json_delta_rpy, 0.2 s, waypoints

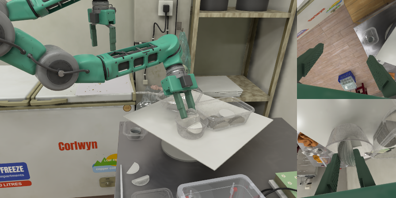R 443 -503 1042, -26 -58 -77, 95 -29 -10, 31. L 473 -59 1198, 0 0 -100, 0 -100 0, 104. Base. Camera -156 -832 1424, 69 58 -43, 65 -76 1

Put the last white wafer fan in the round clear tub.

{"right": {"position": {"x": -0.1, "y": 0.0, "z": -14.0}, "rotation": {"roll": 0.0, "pitch": 0.0, "yaw": 0.4}, "grip": 0.28}, "left": {"position": {"x": 0.1, "y": -0.1, "z": 0.1}}, "base": {"forward": 0.2, "left": 0.0, "turn_left": 0.0}}
